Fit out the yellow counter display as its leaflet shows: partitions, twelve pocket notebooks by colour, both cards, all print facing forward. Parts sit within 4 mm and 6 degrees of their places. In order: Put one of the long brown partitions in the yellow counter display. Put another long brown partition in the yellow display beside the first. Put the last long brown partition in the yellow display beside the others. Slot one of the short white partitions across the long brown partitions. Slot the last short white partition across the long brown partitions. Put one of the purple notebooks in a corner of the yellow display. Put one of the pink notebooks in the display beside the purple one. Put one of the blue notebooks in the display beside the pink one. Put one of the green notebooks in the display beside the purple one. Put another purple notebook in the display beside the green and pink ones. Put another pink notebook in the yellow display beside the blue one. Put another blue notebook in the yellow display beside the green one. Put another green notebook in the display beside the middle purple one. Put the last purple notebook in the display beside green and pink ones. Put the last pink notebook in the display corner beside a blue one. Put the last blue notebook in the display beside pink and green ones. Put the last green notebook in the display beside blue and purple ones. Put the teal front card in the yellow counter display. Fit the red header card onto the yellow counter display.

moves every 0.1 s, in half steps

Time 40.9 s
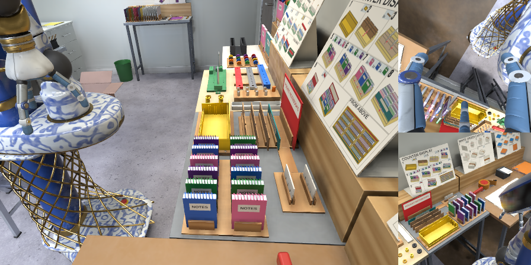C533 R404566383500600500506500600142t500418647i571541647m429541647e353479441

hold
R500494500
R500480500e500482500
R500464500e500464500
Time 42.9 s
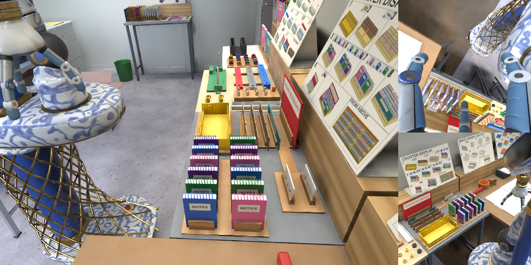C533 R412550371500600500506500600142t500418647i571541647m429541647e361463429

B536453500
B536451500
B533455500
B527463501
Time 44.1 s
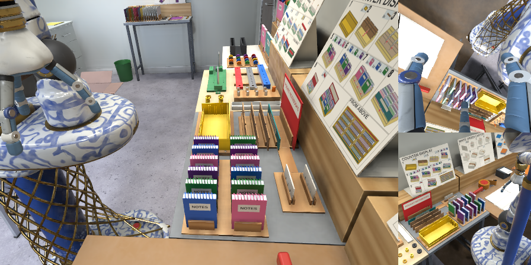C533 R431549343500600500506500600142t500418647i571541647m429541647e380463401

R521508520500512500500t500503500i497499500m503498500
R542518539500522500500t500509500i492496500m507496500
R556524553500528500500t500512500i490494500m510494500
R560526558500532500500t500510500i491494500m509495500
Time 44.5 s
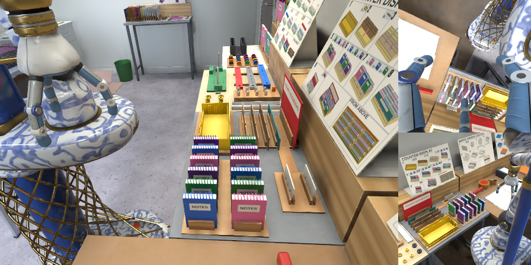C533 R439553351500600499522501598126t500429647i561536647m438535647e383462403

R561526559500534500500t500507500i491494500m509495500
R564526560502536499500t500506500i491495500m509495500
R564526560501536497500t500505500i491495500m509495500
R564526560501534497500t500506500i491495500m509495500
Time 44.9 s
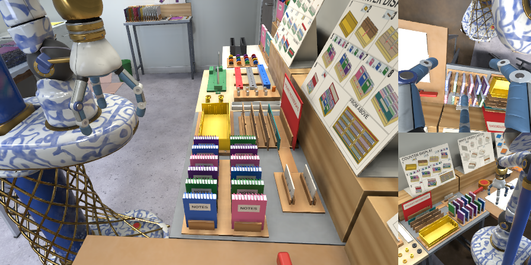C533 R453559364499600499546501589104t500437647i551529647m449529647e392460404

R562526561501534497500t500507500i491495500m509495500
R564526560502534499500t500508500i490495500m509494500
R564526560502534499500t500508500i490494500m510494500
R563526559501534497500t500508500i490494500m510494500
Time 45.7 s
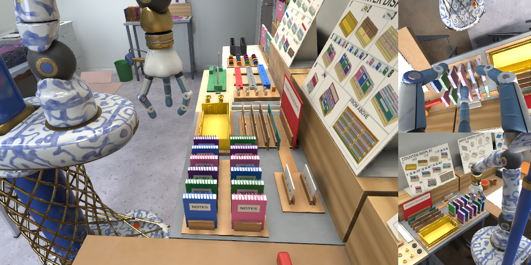C533 R478570387499600499581501558057t500456647i528516647m472516647e415461410

R563526559501534497500t500512500i490494500m510494500
R563526559501534497500t500512500i496498500m504498500
R564526560501534497500t500511500i496498500m504498500
R564526560502532499500t500506500m502499500
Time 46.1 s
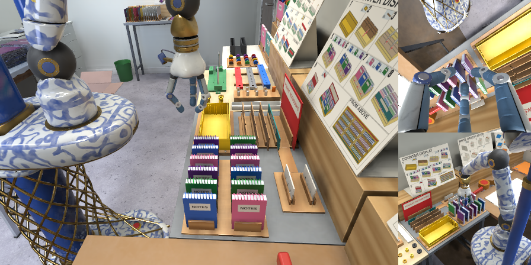C533 R491575399499600499593501536034t500472646i520511647m480512647e428464416

R565526558502532499500t500507498i487493495m513492495
R565526558501534497500t500502500i499500500m501499500
R565526560501534497500t500502499i498499499m502499499
R564526560501532497500t500512496i489493494m511494494
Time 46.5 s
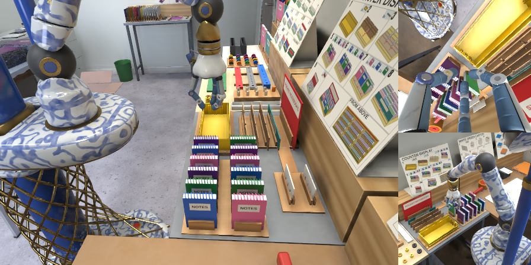C533 R504581412499600500599501513022t500477646i515509645m485508645e441470423

R563530559499528498500t500500501i504502501m497502501e549538547
R562532557499522498500t500500501i501500500m499500500e549542545
R562536557501516497500t500496503i509505504m491505504e548546539
R561538555501512497500t500499501
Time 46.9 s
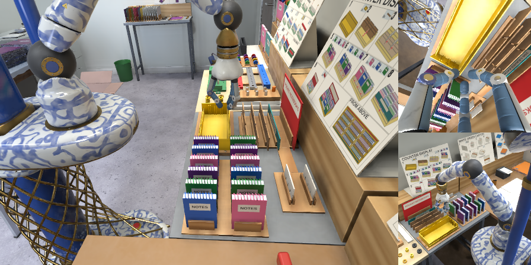C533 R519589425499600500600501494021t500479646i515509645m485509645e451479432

R559542556501508497500
R557542555
R559544554
R555544551
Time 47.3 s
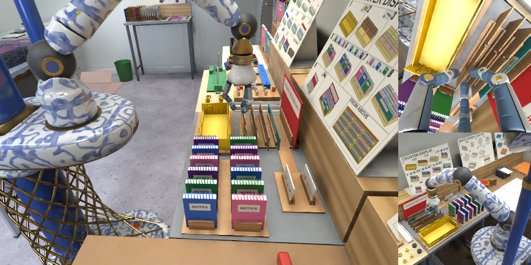C533 R531598437499600500600501492025t500479647i518510646m482510647e461491438

R542542539
R527536524
R516524513
R509514507
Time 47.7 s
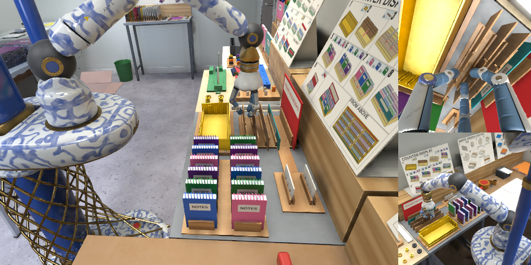C533 R536605441499600500600501492025t500479647i518510646m482510647e467500441

R505506502
hold
R500500500
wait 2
R497512503t500505500i496498500m504498500
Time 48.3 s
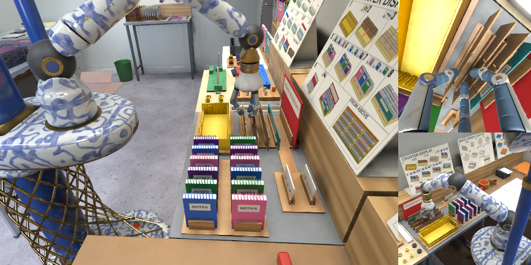C533 R537606442500600500600500492025t500479647i518510646m482510647e467500441

R495522504
R495528504t500505500i496498500m504498500
R498524501t500505500i496498500m505497500
R500520500t500505500i496498500
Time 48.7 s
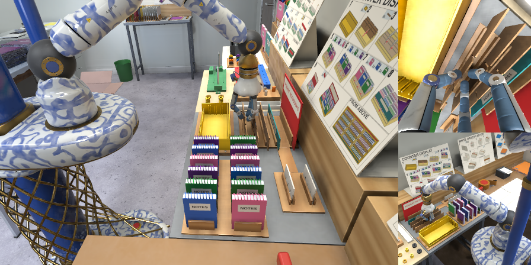C533 R536610443500600500600500492016t500485647i514508647m486508647e468503442

R500514500t500505500i496497500m505497500
Rt500505500i495497500m505497500
Rt500501500i495497500m505497500
R500500500i495497499m500500499
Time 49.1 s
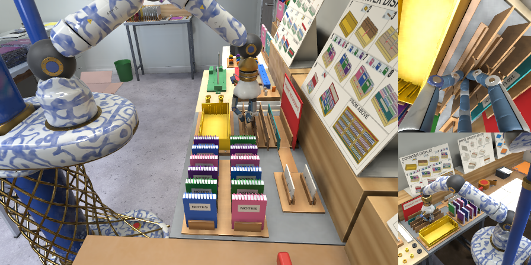C533 R536612443500600500600500492005t500489647i509506647m491506648e469504442

Rt500500499i494496499
Rt500512494i489493492m513492492
Rt500521488i478487482m524486483
R500494500t500527483i472483473m530482474
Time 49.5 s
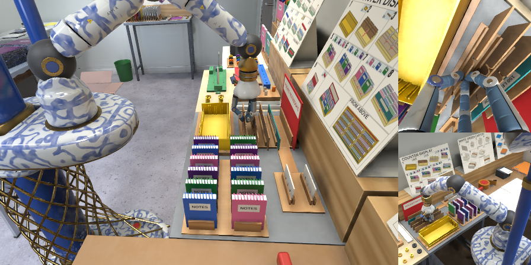C533 R536613443500600500600500492000t500490646i506504646m494504645e469504442

R500476500t500525484i472483475m528483476
R500456500m528483476
R500432500i473483475
R500414500
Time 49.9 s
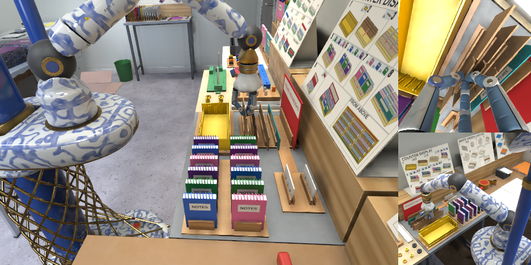C533 R536604443500600500600500492000t500491646i505504646m495504645e466499441

R489414500
R473428502498500501500
R441456505496500502500
R414482507494502502500e440450518
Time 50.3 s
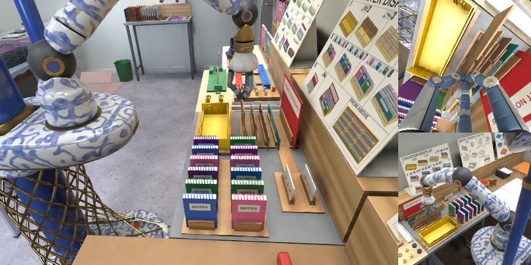C533 R530589443501600499600499492000t500491646i505504646m495504645e458488440

R412504508494502502500
R427518506494500502500
R456532503
R481536501
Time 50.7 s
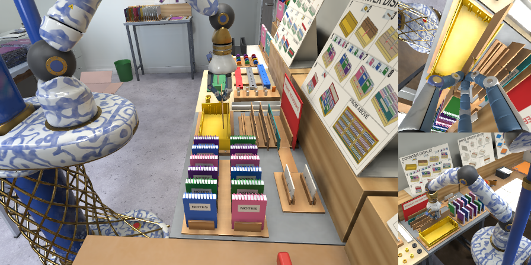C533 R516592444500600496600500492000t500491646i505504646m496504645e449482443

R497528499
R500516500
R498508501
R500504500i472486476
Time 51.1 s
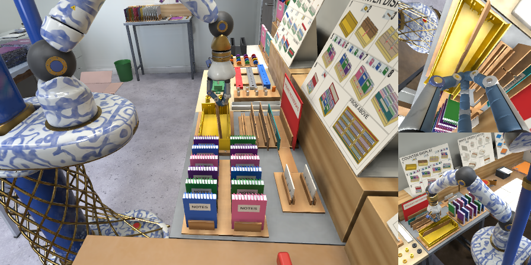C533 R515597444499600496600500492000t500494645i506502645m496503645e451484444

Rt500499502i499501502m499500502
Rt500502501i497500501m501499502
Ri498500500m500499501
Rt500512494i484492490m514491491
R500500500498500501500t500515491i480489486m519489487
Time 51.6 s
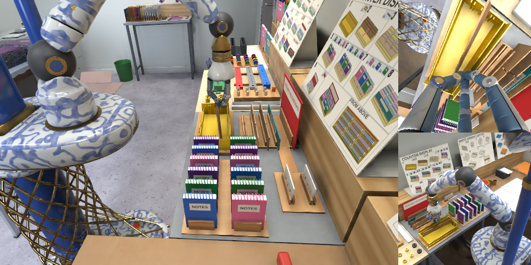C533 R515597444499600496600500492000t500493647i507503648m495504647e451484444

R496506500499500507500t500508496i488494494m510494494
R493512499496498512500t500504498i493497497m505496497
R497514497497498510500t500503498i494497497m504497497
R498510501
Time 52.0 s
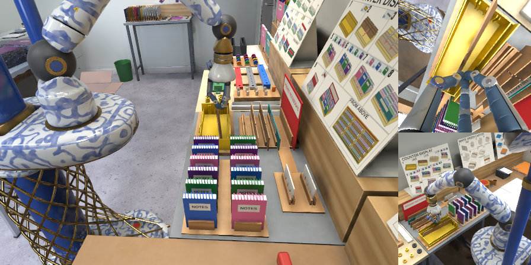C533 R514599444494600494600506492000t500493647i507503648m495504647e454487445

R500506504m505497497
R500506506
R501508502504500500500
R498510496508500499500
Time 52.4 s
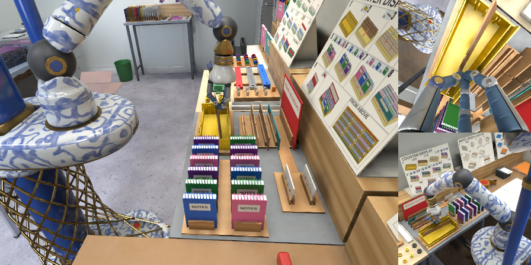C533 R514601445493600495600506492000t500492647i507503648m494504647e454488445

R500514494
R500520496
R499532498i494497496m505497497
R499540498
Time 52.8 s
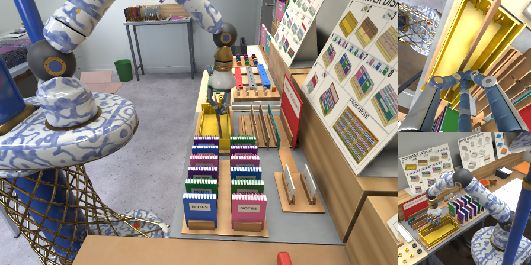C533 R514605444494600497600506493000t500492647i507503648m494504647e457489444

R500538500503500501500
R500534500
R500524500t500504498i494497497
R500514500
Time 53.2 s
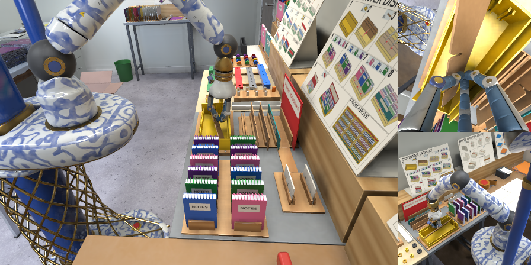C533 R514613444493600498599507493000t500492647i507503647m494504647e460493444

hold
hold
hold
hold
R500494500i495497497m504497498
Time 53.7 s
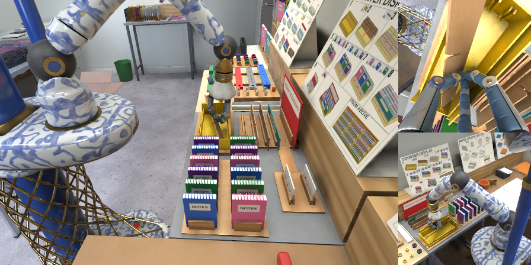C533 R514613444493600499600507493000t500492647i507503647m494504647e460493444

R500488500
R502482499
R504478498m504497497
hold
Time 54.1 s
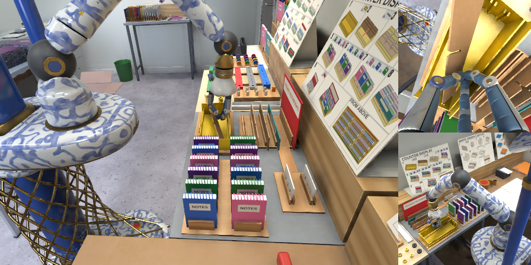C533 R514609444493600499600506493000t500492647i507503647m494504647e459492444

R500494500
hold
hold
R495480498504498488500t500503498
R488460496508494477500t500499499i499500498m500500499
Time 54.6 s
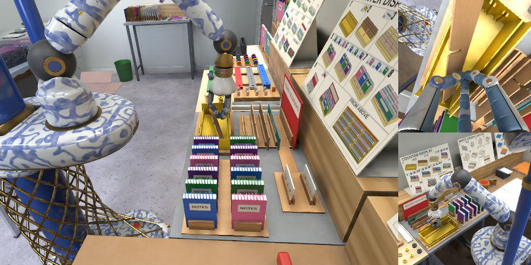C533 R514609444494600499600506493000t500492647i507503647m494504646e457489443

R481456497510490472500t500491499i508504499m491505500
R481470497512490471500t500486500i513508500m486508501
R481486495512490471500m487507501
R476496495511490474500m493504500
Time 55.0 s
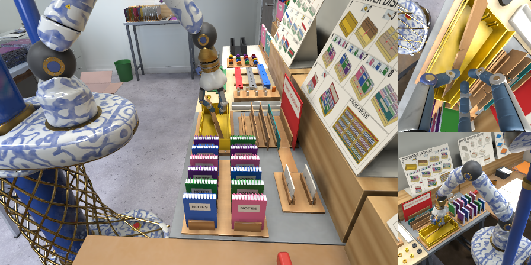C533 R511602444514599507599486499020t500481646i515508646m485509647e448478435

R474502494511490474500
R475506493513492473500
R477504490513492473500
R479502491511492474500i499500500
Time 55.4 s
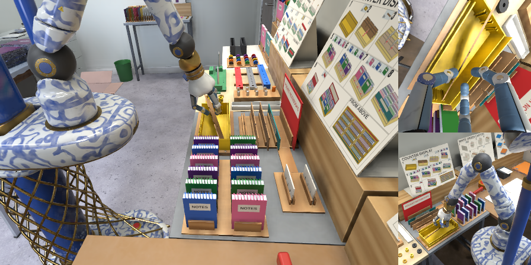C533 R506603442535592517593464504029t500478647i520511647m481511646e448474416

R481500495514492475500
R485498500515494479500
R489494500511496485500
R493498503508498493500
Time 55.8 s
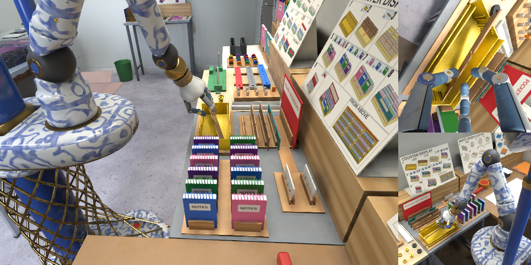C533 R503602442547584525587450504029t500477647i519511647m481511646e450477396

hold
R500504500
R499502498500500500500
hold
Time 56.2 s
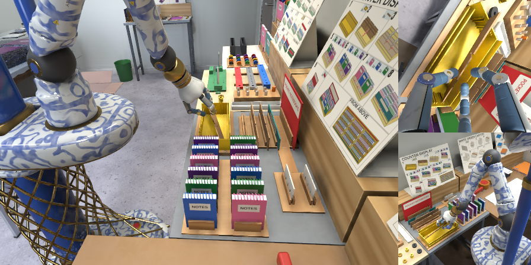C533 R503602442548583526586449504029t500477647i519511647m481511646e451478394

hold
hold
R505508502
R508518503
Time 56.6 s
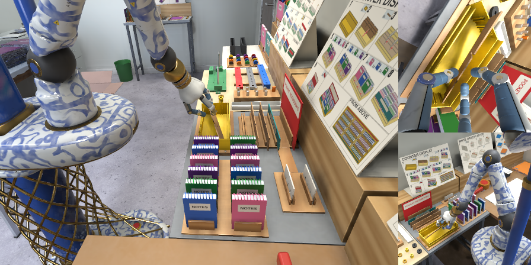C533 R503603442548583526586449504029t500477647i519511647m481511646e452479394

R511522506
R511522506
R511518506
R509514505
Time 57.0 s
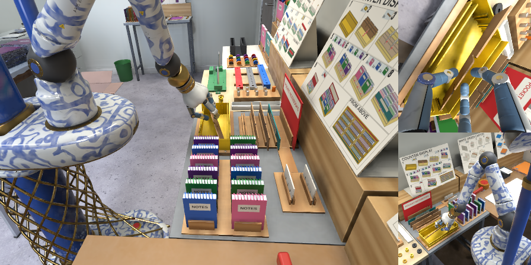C533 R505607443548583526586449504029t500477647i519511647m481511646e457483394

hold
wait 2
R500500500
Rt500503500i497498500m502499500
Rt500505500i495497500m504498500
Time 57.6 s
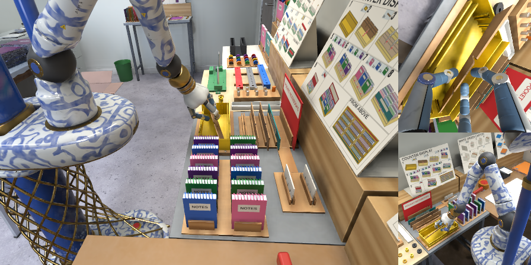C533 R506608444548583526586449504028t500478647i519510647m481511646e458484394

Rt500505500i495497500m504498500
Rt500505500i495497500m504498500
Rt500505500i495497499m504497500
Rt500505500i494497499m504497500
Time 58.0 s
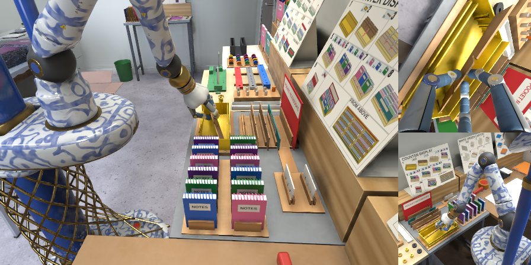C533 R506608444548583526586449504015t500485647i513507647m486509647e458484394

Rt500505500i495497500m504497500
Rt500505500i496498500m504498500
Rt500501500m504498500
Ri500500499m505498500
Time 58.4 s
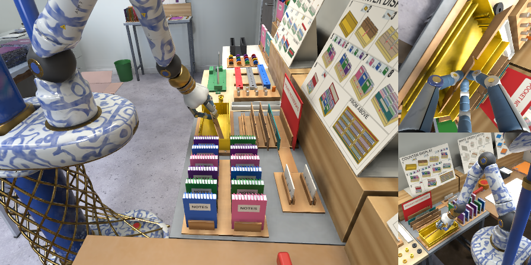C533 R506608444548583526586449504006t500489647i509506647m490506647e458484394

Rm505497499
Rm505497499
Rt500506497i494496497m506496496
Rt500515492i483489489m516490488
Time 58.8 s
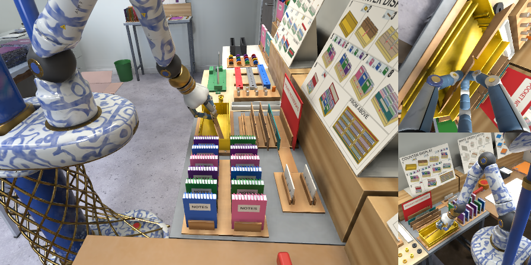C533 R506608444548583526586449504002t500489647i507505646m494504646e458484394

Rt500523486i473484479m525484478
Rt500525484i472484476m527483475
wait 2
R498484501500498500500t500523485
R498468501499498503500
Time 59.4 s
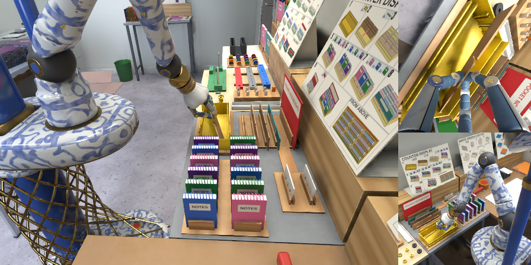C533 R506607444548583527586449504000t500491646i505504645m495504645e457483395

R502466499493502509500
R509474501487506516500
R512482504486506519500
R512486504489506520500
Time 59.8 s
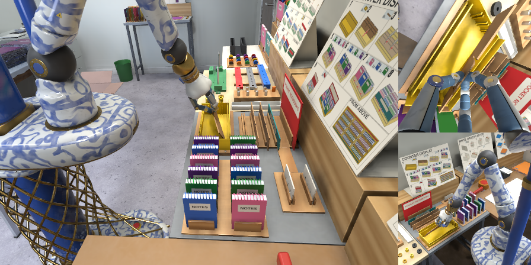C533 R507602444541589520590458505000t500491646i505504645m495504645e449474409

R514488503489508520500
R517484506487508521500
R522482506486510523500
R520484502483512526500
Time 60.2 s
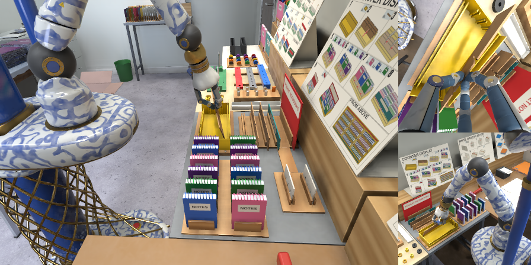C533 R510599445527596511596473503000t500491646i505504645m495504645e443474434

R522488500482514529500
R522492502481516534500
R522498500483516533500
R517500500488510522500
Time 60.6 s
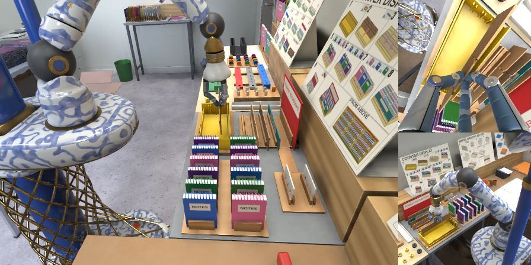C533 R513597444505600498600495494000t500491646i505504645m495504645e447483448

R511500500494506511500
hold
R500502500
hold
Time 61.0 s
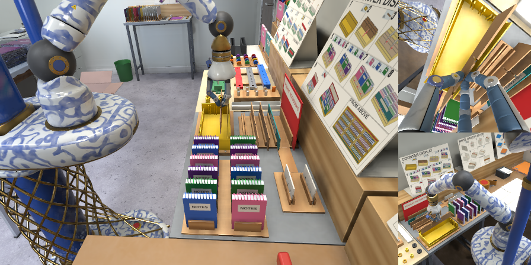C533 R515597444500600495600500491000t500491646i505504645m495504645e449486450

hold
hold
R497508499499498503500
R497516499
R498516501499498503500
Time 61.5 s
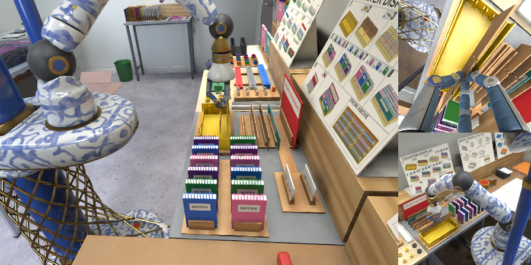C533 R514599444499600495600501492000t500491646i505504645m495504645e450487451

R500510500
R502506504
R500504506502500499500
R499506503506500500500
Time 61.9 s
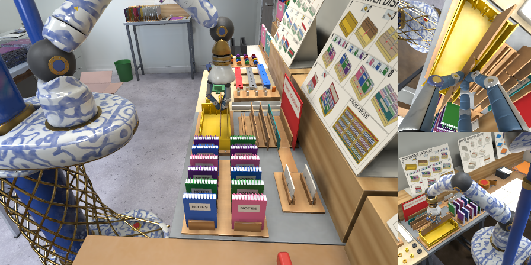C533 R514601445498600495600501493000t500491646i505504645m495504645e451488451

R500510496508500499500
R500516494506500500500
R498522496
R499530498
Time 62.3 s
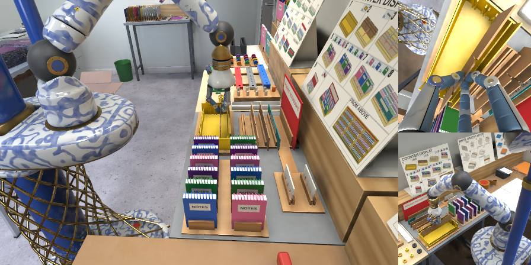C533 R514604444498600499600501493000t500491646i505504645m495504645e453489449

R499538498
R499538498
R500534500
R500524500
